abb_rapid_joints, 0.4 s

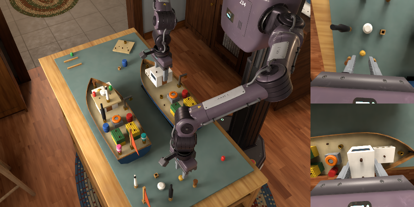R joints 104 18 -113 101 -69 10 -17, 448 -45 151, 0 0 -100, 14 -99 0, 58. L joints 96 48 -124 68 -64 14 -61, 551 407 80, 0 0 -100, 13 -99 0, 36. Torso joints 823. Base. Camera 853 929 1135, -24 -62 -75, -93 37 -1
T_ROB_R: MoveAbsJ [104.4,18.4,-113.2,100.6,-69.3,10.0,-16.8], vmax, fine, tool0;
T_ROB_R: g_MoveTo 57.7;
T_ROB_L: MoveAbsJ [96.5,48.2,-124.0,68.1,-64.0,14.4,-60.5], vmax, fine, tool0;
T_ROB_L: g_MoveTo 36.2;
Set_torso [823.2];
Set_base [0.0,0.0,0.0];

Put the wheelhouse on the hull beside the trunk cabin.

T_ROB_R: MoveAbsJ [104.1,18.3,-113.3,100.7,-69.3,9.5,-16.3], vmax, fine, tool0;
T_ROB_R: g_MoveTo 48.6;
T_ROB_L: MoveAbsJ [96.5,48.2,-124.0,68.2,-64.0,14.3,-60.5], vmax, fine, tool0;
Set_base [0.1,0.1,0.0];
